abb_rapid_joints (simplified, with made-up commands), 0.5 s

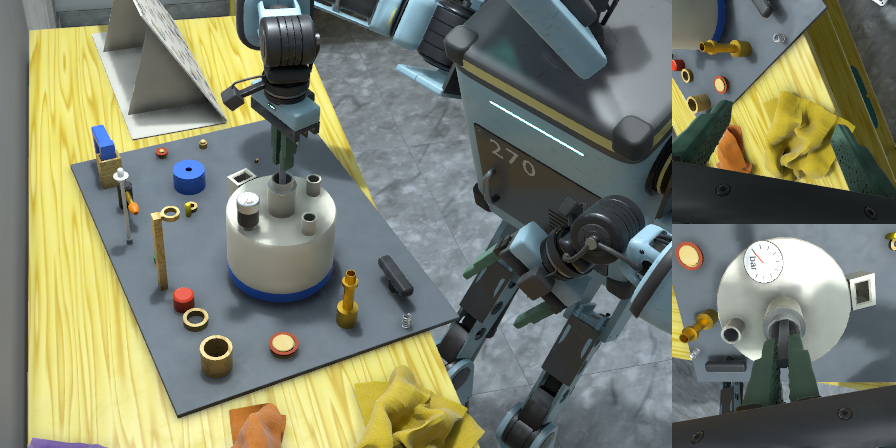R joints 141 61 -102 122 -73 93 64, 403 -276 1066, 1 0 -100, -7 -100 0, 9. L joints 111 58 -78 143 89 -66 106, 343 112 1031, 16 -50 -85, -27 81 -53, 90. Torso joints 435. Base. Camera 1127 541 1911, -54 -52 -67, -73 68 6
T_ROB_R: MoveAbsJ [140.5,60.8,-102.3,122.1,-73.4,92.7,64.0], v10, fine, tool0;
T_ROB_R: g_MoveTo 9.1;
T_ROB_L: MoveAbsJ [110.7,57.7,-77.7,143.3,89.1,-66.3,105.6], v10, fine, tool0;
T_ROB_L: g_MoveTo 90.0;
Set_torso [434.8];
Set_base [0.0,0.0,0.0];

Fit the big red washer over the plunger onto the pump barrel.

T_ROB_R: MoveAbsJ [140.6,60.8,-102.0,122.1,-73.2,93.0,64.1], v10, fine, tool0;
T_ROB_R: g_MoveTo 24.1;
T_ROB_L: MoveAbsJ [110.7,57.7,-77.7,143.3,89.2,-66.3,105.6], v10, fine, tool0;
Set_base [-0.1,-0.1,0.0];
